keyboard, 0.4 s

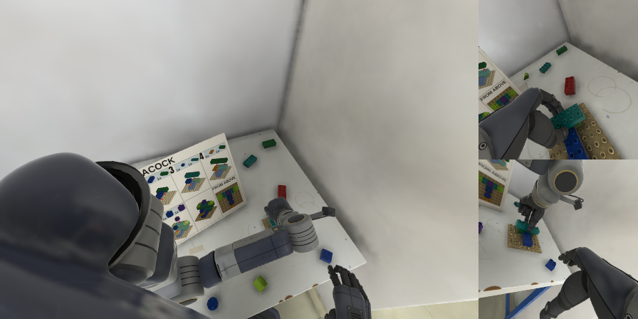R 245 633 63, 10 94 33, 26 -34 90, 96, tips 15 -12 123, 21 106 124, 4 106 125, -13 107 122, -28 104 102. L 151 661 289, 15 99 6, 33 1 -94, 26, tips 15 -25 124, 24 -66 125, 7 -66 125, -10 -43 56, -22 -41 51. Base. Head 33 50. Camera 711, 0 77 64, 100 0 0

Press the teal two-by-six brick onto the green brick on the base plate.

L> f5 x15 thumb 1 -3 -1 index 0 2 0 middle 0 1 -1
